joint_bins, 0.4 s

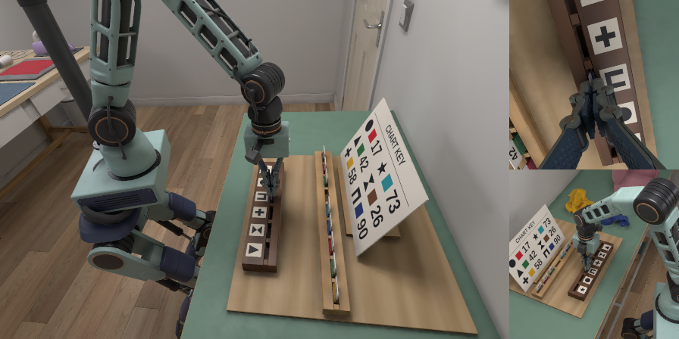R joints -10 20 -39 119 17 46 -114, 401 -167 74, 1 -1 -100, -97 26 -1, 1. Torso joints 307. Camera 333 -673 592, 4 75 -66, 99 -14 -9

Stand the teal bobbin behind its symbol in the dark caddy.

125 122 125 123 121 138 134 52 128
